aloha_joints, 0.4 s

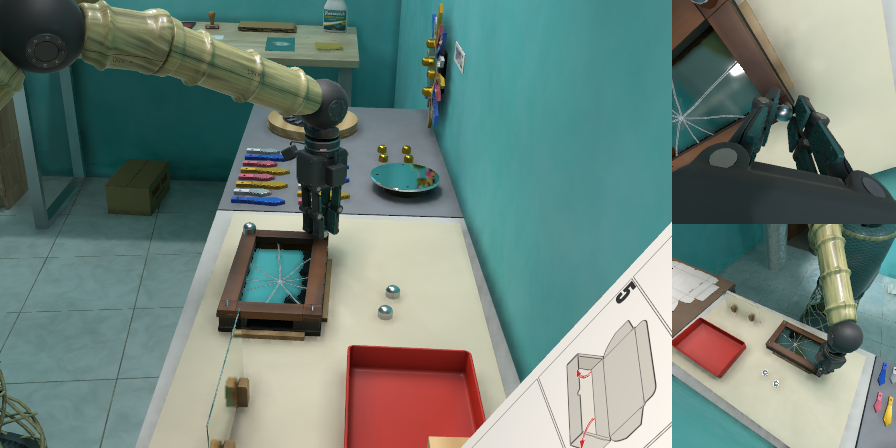R joints 133 -6 33 73 -22 -65 86, 833 117 82, 1 -1 -100, 75 66 0, 22. Torso joints 407. Base. Camera 866 -1094 694, 0 89 -45, 100 2 3
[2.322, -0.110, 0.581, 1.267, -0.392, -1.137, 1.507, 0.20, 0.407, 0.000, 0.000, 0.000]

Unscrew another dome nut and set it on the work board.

[2.240, -0.011, 0.759, 1.263, -0.617, -1.202, 0.738, 0.15, 0.408, 0.000, 0.000, 0.000]
